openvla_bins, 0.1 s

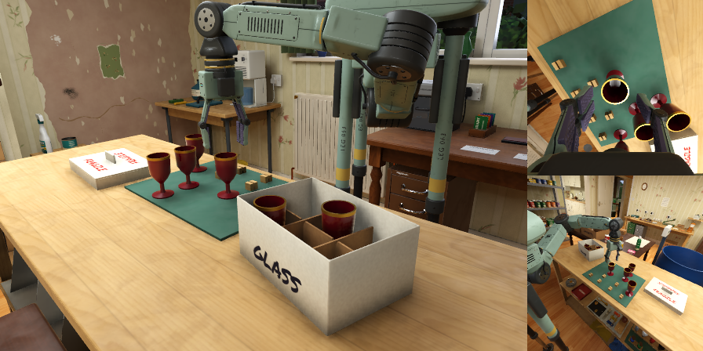R -87 -82 844, 3 94 34, -92 15 -35, 70. Base. Camera 1208, -3 -94 -34

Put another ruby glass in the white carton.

128 136 130 128 127 128 148 128 128 128
